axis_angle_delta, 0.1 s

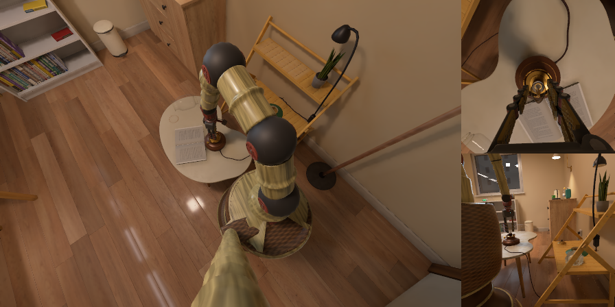R 556 71 224, -1 0 -100, -82 57 1, 43. Base. Camera 30 171 1181, 34 -14 -93, -38 -92 0

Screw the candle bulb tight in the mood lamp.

position: 0.0 0.0 -0.1; rotation: 0.01 0.00 1.00 29.2
base: 0.0 0.0 0.0
